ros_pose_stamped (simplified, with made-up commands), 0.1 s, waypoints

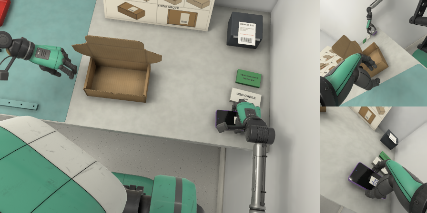R 403 -416 835, 0 0 -100, 100 5 0, 65, tips 15 7 125, 23 87 126, 7 87 125, -10 42 57, -22 41 52. L 456 193 902, 3 -20 -98, -3 98 -20, 32, tips 15 -23 124, 24 -70 125, 6 -70 125, -10 -40 66, -22 -39 60. Base. Camera 49 -169 1829, 34 2 -94, 14 -99 3
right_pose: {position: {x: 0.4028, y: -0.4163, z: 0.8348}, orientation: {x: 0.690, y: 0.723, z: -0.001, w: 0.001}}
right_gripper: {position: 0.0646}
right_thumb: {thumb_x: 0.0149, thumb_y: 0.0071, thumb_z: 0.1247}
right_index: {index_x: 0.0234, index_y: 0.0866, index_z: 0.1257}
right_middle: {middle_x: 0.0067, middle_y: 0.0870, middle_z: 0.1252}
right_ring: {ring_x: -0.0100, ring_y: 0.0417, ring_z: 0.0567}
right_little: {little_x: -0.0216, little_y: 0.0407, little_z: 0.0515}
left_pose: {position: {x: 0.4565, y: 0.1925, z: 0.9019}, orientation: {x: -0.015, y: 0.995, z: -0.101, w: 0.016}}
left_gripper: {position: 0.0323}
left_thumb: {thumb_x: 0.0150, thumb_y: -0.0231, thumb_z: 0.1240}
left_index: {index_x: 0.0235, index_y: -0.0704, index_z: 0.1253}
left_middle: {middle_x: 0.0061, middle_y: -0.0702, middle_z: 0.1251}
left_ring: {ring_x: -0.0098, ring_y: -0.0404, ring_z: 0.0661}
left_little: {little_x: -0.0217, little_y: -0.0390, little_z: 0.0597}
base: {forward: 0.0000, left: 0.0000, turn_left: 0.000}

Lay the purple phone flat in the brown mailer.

right_pose: {position: {x: 0.3991, y: -0.4042, z: 0.8653}, orientation: {x: 0.693, y: 0.721, z: -0.001, w: 0.001}}
right_gripper: {position: 0.0505}
right_thumb: {thumb_x: 0.0160, thumb_y: 0.0295, thumb_z: 0.1226}
right_index: {index_x: 0.0225, index_y: 0.0744, index_z: 0.1254}
right_middle: {middle_x: 0.0065, middle_y: 0.0760, middle_z: 0.1239}
right_ring: {ring_x: -0.0104, ring_y: 0.0415, ring_z: 0.0570}
right_little: {little_x: -0.0209, little_y: 0.0401, little_z: 0.0519}
left_pose: {position: {x: 0.4562, y: 0.1927, z: 0.9021}, orientation: {x: -0.015, y: 0.995, z: -0.096, w: 0.018}}
left_gripper: {position: 0.0322}
left_thumb: {thumb_x: 0.0151, thumb_y: -0.0230, thumb_z: 0.1240}
left_index: {index_x: 0.0235, index_y: -0.0704, index_z: 0.1249}
left_middle: {middle_x: 0.0065, middle_y: -0.0698, middle_z: 0.1257}
left_ring: {ring_x: -0.0098, ring_y: -0.0400, ring_z: 0.0660}
left_little: {little_x: -0.0211, little_y: -0.0388, little_z: 0.0593}
base: {forward: -0.0001, left: -0.0003, turn_left: 0.000}
